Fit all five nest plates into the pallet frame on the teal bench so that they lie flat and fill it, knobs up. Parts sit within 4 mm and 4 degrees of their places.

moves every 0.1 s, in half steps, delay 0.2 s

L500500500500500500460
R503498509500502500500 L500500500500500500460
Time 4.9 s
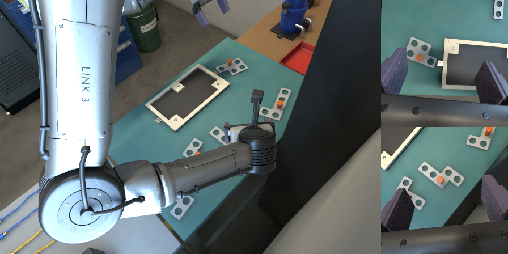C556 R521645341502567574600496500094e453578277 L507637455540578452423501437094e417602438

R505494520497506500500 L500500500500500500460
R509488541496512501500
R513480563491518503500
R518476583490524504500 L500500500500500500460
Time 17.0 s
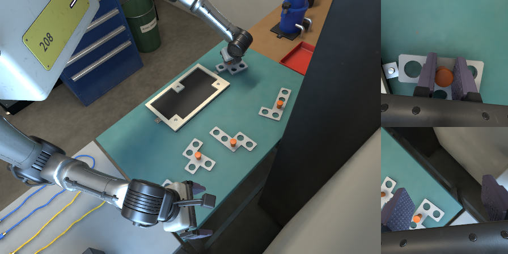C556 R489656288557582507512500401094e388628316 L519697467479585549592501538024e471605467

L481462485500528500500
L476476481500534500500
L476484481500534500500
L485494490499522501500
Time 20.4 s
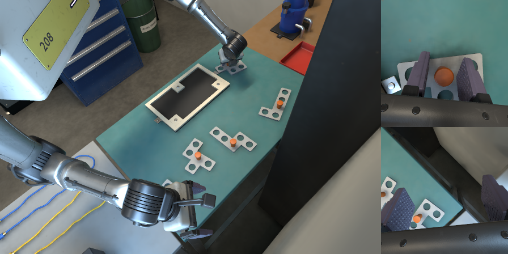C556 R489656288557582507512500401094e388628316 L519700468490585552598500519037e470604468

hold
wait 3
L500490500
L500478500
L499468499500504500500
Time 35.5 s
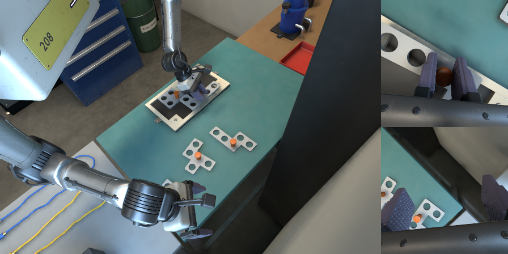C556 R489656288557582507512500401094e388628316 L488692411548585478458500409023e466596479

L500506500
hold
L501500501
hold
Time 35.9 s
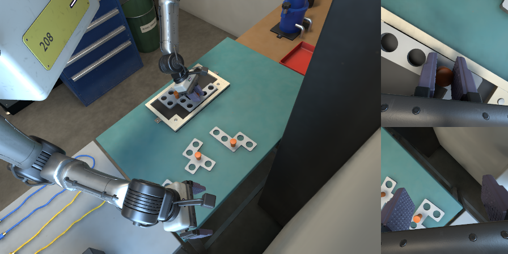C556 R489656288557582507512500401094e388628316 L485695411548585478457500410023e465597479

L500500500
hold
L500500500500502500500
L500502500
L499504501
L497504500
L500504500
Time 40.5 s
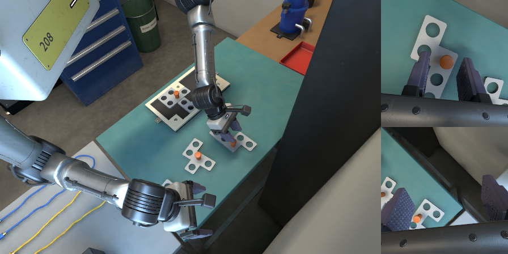C556 R489656288557582507512500401094e388628316 L516689360545585472447500415040e491604441

hold
hold
L500500500
L500508500
L500524500
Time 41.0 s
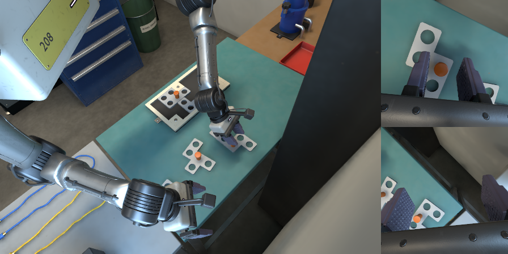C556 R489656288557582507512500401094e388628316 L518689358545585472447500415040e492604438

L499538501499502499500
L499546501
L499542501
L500532500
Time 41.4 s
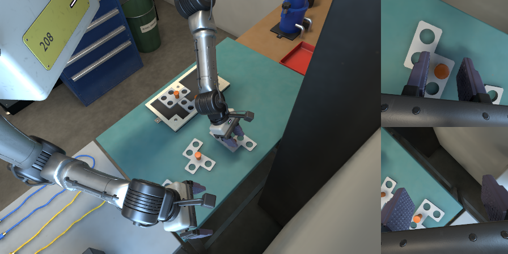C556 R489656288557582507512500401094e388628316 L518693358545585472446500416040e490606437

L500518500
L500508500
hold
hold
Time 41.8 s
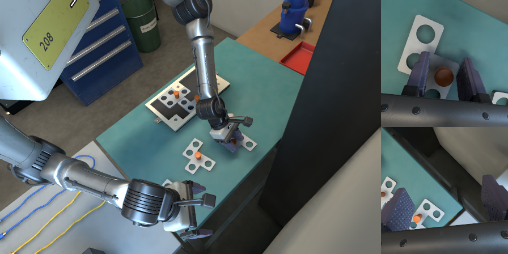C556 R489656288557582507512500401094e388628316 L518700358545584471446500416040e488609434

L500500500499500501460
hold
hold
hold
hold
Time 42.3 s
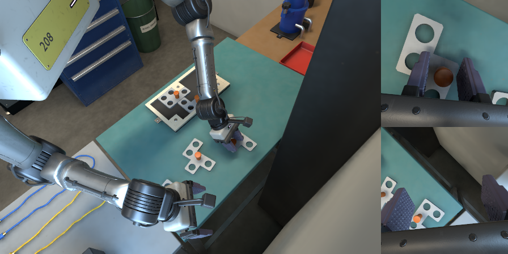C556 R489656288557582507512500401094e388628316 L518700358545585471446499416037e488609434

hold
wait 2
L500490500
L497478503
L488466508
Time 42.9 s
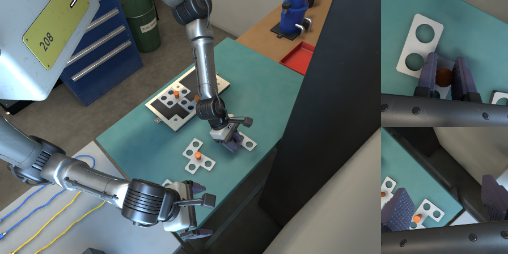C556 R489656288557582507512500401094e388628316 L518700358545585471446499416023e488609434

L474464519503500500500
L454466533
L435472545
L417482554501500499500
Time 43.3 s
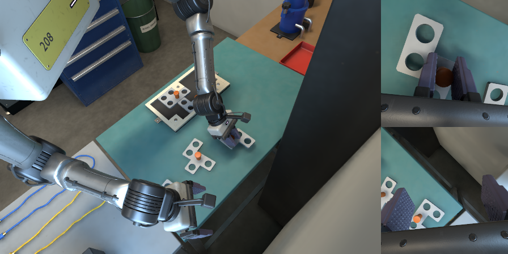C556 R489656288557582507512500401094e388628316 L515695359544585471446500416023e489607438

L406490561503500500500
L404496564503500500500
L405498565503500500500
L404502564e455502551
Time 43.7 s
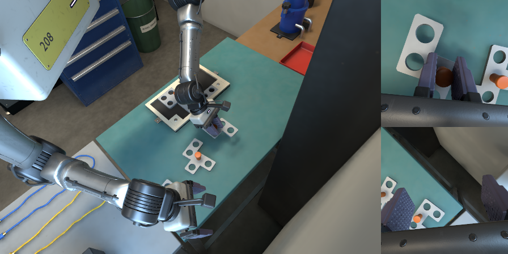C556 R489656288557582507512500401094e388628316 L499690370545585472446501416023e482607451

L402502563503500500500
L404502564
L404504564503500500500
L412508559
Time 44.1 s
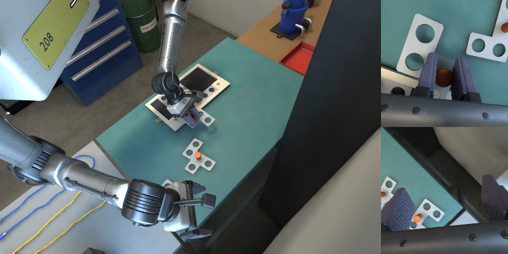C556 R489656288557582507512500401094e388628316 L479690382545585474446502416023e473607462

L427512548503500500500
L448512535
L467512523
L484510512
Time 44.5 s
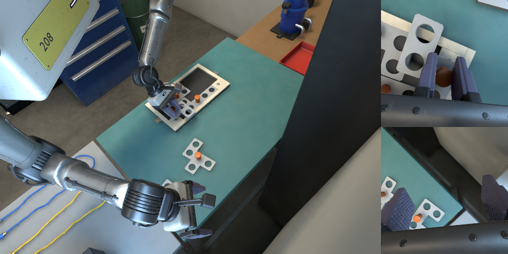C556 R489656288557582507512500401094e388628316 L460692394545586475446504416023e462607470

L496510504
hold
L499504499
hold
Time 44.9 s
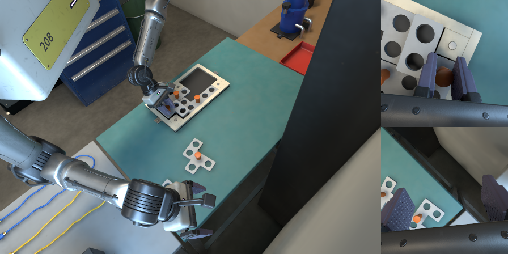C556 R489656288557582507512500401094e388628316 L456694397545586475446504416023e459608471

L500500500
hold
hold
L501502501500502500500
L501504501
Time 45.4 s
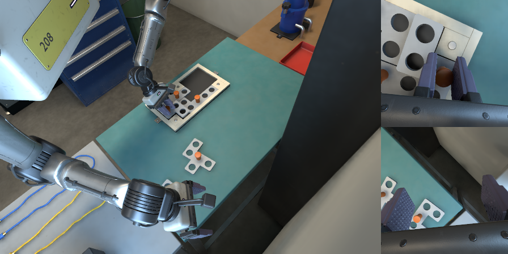C556 R489656288557582507512500401094e388628316 L456694397545586475446504416023e459608471

L501504501
L500504500
L500504500
L500504500
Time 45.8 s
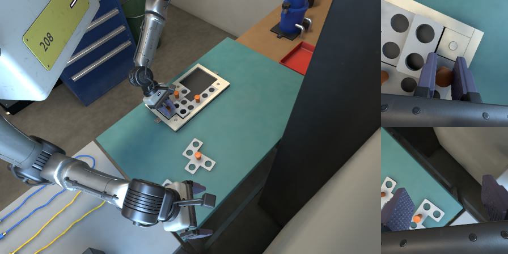C556 R489656288557582507512500401094e388628316 L456695397544586475445504417023e459608471

L499504499
L500504497
L500504497
hold
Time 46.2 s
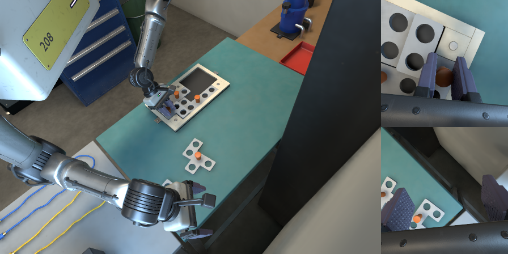C556 R489656288557582507512500401094e388628316 L456696397544586475445504417023e459608470

L501504499
L501504499
L501504499
L501504499
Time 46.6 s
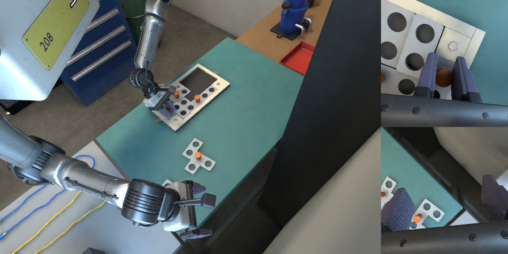C556 R489656288557582507512500401094e388628316 L456697397544586475445504416023e459609470

L500502500497500500500
L500502500493502501500
L499502501492502500500
L500502503494500500500
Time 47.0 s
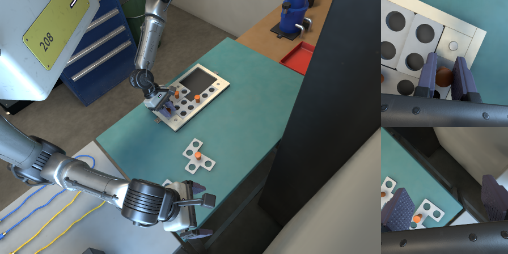C556 R489656288557582507512500401094e388628316 L456698397544586474445503416023e458609470

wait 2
L500500500500500500500
hold
L500500500500500500517
hold
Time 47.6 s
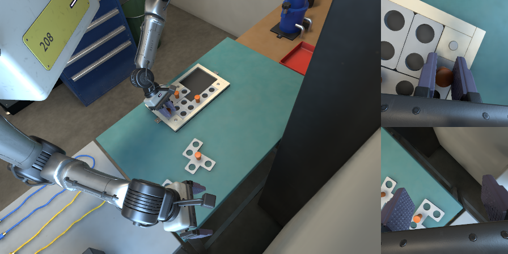C556 R489656288557582507512500401094e388628316 L456698397544585470445500417023e458609471

hold
hold
hold
hold
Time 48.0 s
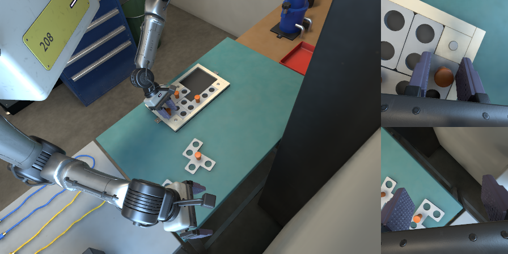C556 R489656288557582507512500401094e388628316 L456698397544585470445500417040e458609471

L500498500
L500480500
L501456499e512482516
L502436487500498500500e517480515
L504428469
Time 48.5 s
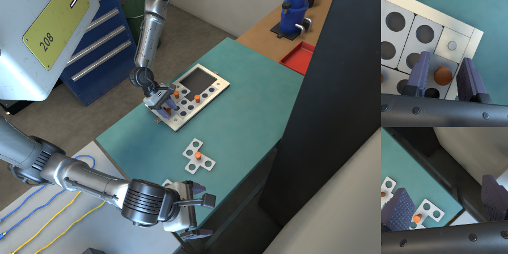C556 R489656288557582507512500401094e388628316 L456696397544585470445500417040e458608471

L506434442500494500500
L511446421500492500500
L511462401500490500500
L511476390500488500500
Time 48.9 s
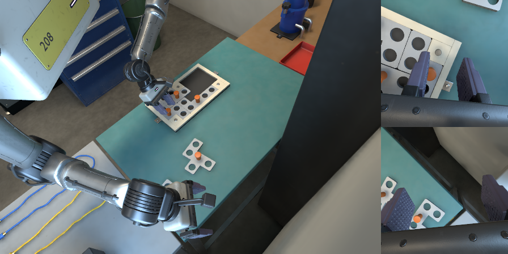C556 R489656289557582507512500401094e388628316 L457682389545585472447500415040e461606472

L510490386500488500500
L510498386500488500500e507550394
L511504387500488500500
L514510387500488500500
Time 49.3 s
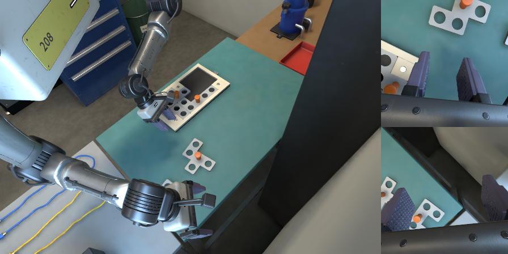C556 R489656288557582507512500401094e388628316 L460678367547585476454500411040e463616456

L511520387500488500500
L510528389500490500500
L510530389500490500500
L511530390500488500500
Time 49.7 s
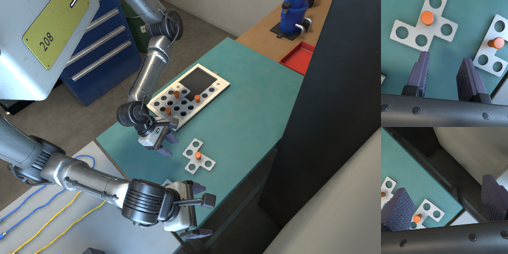C556 R489656288557582507512500401094e388628316 L463681344549585480462500407040e463625433

L510526400500490500500
L508522415500492500500
L506516439500494500500
L504510460
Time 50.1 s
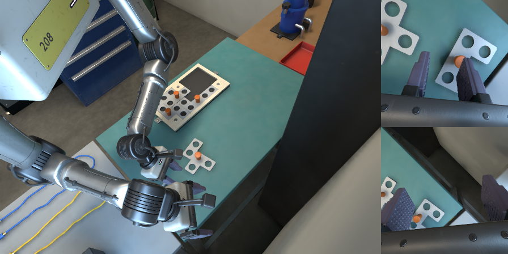C556 R489656288557582507512500401094e388628316 L465687322550585484469500405040e459628409

L502506482
hold
hold
hold
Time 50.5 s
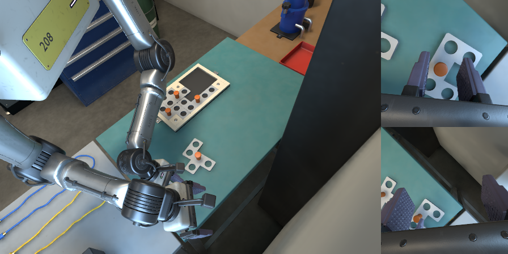C556 R489656288557582507512500401094e388628316 L466689315551585485471500404040e457627399

L499514501
L499530501499498499500
L499544501
L499544501
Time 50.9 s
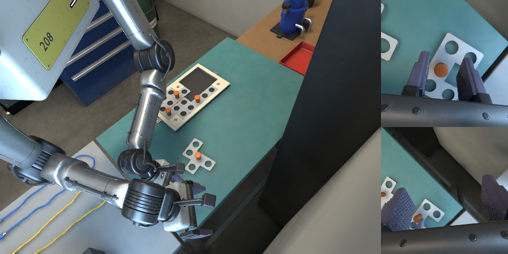C556 R489656288557582507512500401094e388628316 L466691315551585485471500404040e456627399

L500536500
L500526500
L500514500499500501500
hold
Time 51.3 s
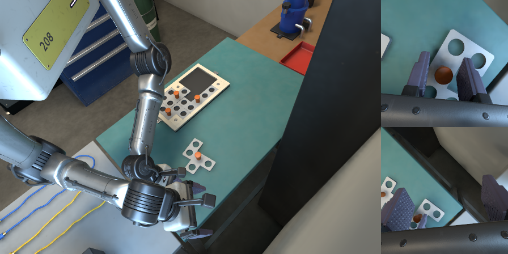C556 R489656288557582507512500401094e388628316 L466699315551584485472500404040e454628396

hold
L500500500500500500460
hold
hold
hold
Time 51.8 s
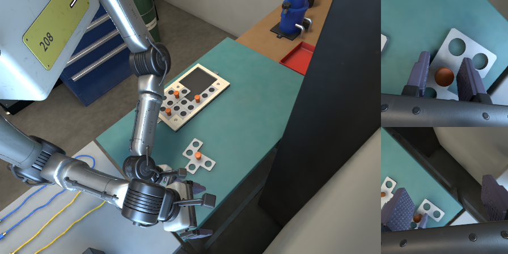C556 R489656288557582507512500401094e388628316 L466700315551585485472499404040e453628396

hold
hold
hold
hold
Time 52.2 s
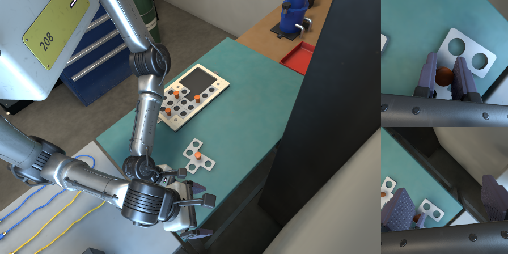C556 R489656288557582507512500401094e388628316 L466700315551585485472499404023e453628396

L500484500
L501466501
L504452513
L508448528
L513450554500502500500
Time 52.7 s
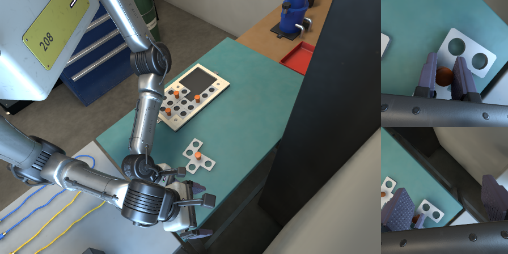C556 R489656288557582507512500401094e388628316 L466697315551585485472499404023e454628397

L518458574
L523474591501504501500
L524486601
L524494607500504500500
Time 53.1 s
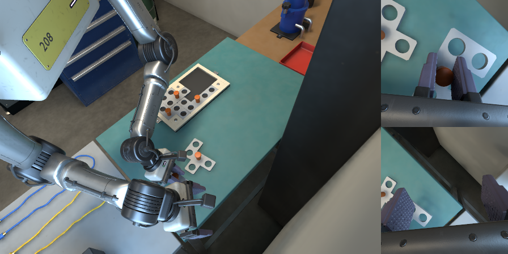C556 R489656288557582507512500401094e388628316 L468687325551585484471499404023e459628410

L524498607e527474604
L524500607500504500500
L526500605
L525500608500502503500
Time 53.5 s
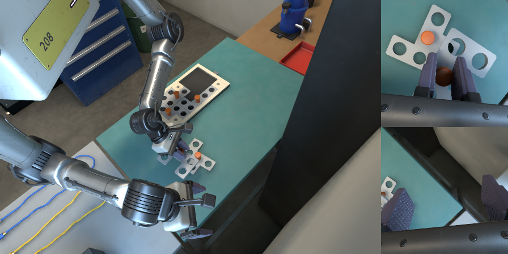C556 R489656288557582507512500401094e388628316 L473685347550585483468499405023e464624432

L524502607500502503500
L526500605501504501500
L526500605500504500500
L526500605
